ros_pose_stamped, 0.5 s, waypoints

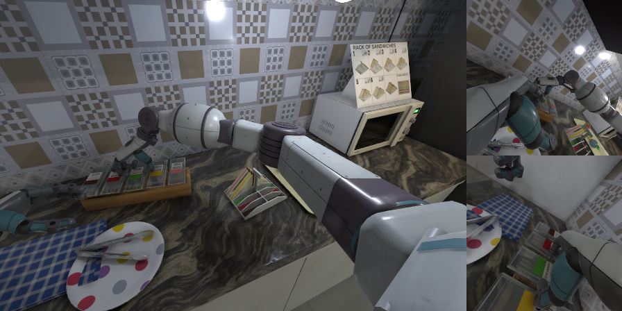R 867 -55 103, 0 0 -100, 38 93 0, 30, tips 24 23 134, 25 93 135, 9 54 93. L 655 106 230, -19 -93 -31, -98 20 0, 82, tips 21 -7 153, 30 -109 155, 6 -110 154. Base. Head -34 35. Camera 175 -49 597, 68 -46 -57, -56 -83 0
right_pose: {position: {x: 0.8673, y: -0.0549, z: 0.1034}, orientation: {x: -0.193, y: -0.981, z: -0.001, w: 0.000}}
right_gripper: {position: 0.0297}
right_thumb: {thumb_x: 0.0242, thumb_y: 0.0235, thumb_z: 0.1335}
right_index: {index_x: 0.0248, index_y: 0.0928, index_z: 0.1354}
right_middle: {middle_x: 0.0086, middle_y: 0.0544, middle_z: 0.0929}
left_pose: {position: {x: 0.6548, y: 0.1060, z: 0.2297}, orientation: {x: 0.510, y: -0.627, z: 0.372, w: 0.456}}
left_gripper: {position: 0.0823}
left_thumb: {thumb_x: 0.0213, thumb_y: -0.0066, thumb_z: 0.1527}
left_index: {index_x: 0.0300, index_y: -0.1092, index_z: 0.1547}
left_middle: {middle_x: 0.0058, middle_y: -0.1095, middle_z: 0.1544}
base: {forward: 0.0000, left: 0.0000, turn_left: 0.000}
head: {pan: -0.598, tilt: 0.607}

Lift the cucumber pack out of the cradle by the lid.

right_pose: {position: {x: 0.8669, y: -0.0550, z: 0.0984}, orientation: {x: -0.193, y: -0.981, z: -0.001, w: 0.001}}
right_gripper: {position: 0.0269}
right_thumb: {thumb_x: 0.0238, thumb_y: 0.0266, thumb_z: 0.1334}
right_index: {index_x: 0.0247, index_y: 0.0893, index_z: 0.1354}
right_middle: {middle_x: 0.0086, middle_y: 0.0545, middle_z: 0.0930}
left_pose: {position: {x: 0.6548, y: 0.1058, z: 0.2294}, orientation: {x: 0.510, y: -0.627, z: 0.372, w: 0.457}}
left_gripper: {position: 0.0821}
left_thumb: {thumb_x: 0.0214, thumb_y: -0.0067, thumb_z: 0.1528}
left_index: {index_x: 0.0303, index_y: -0.1091, index_z: 0.1547}
left_middle: {middle_x: 0.0058, middle_y: -0.1101, middle_z: 0.1544}
base: {forward: -0.0001, left: 0.0000, turn_left: 0.000}
